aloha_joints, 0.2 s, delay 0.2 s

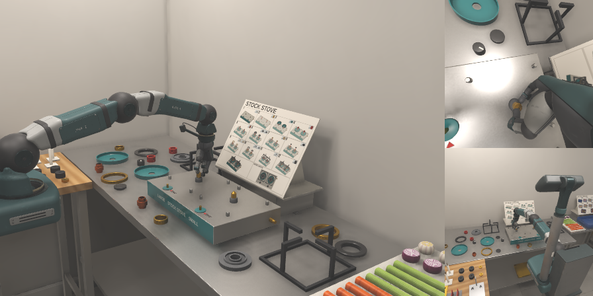R joints -6 69 39 73 -25, 699 65 99, -52 -30 -80, 69 40 -60, 7, tips 18 32 106, 18 64 108, 6 45 63. Torso joints 684. Base. Camera -192 -1277 695, 57 77 -29, 80 -59 1
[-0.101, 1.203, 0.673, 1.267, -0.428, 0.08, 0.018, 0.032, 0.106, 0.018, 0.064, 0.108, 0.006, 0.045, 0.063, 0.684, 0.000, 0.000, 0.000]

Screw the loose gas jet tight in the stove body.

[-0.063, 1.116, 0.844, 1.183, 0.439, 0.00, 0.019, 0.041, 0.102, 0.020, 0.055, 0.104, 0.006, 0.045, 0.063, 0.684, 0.000, 0.000, 0.000]
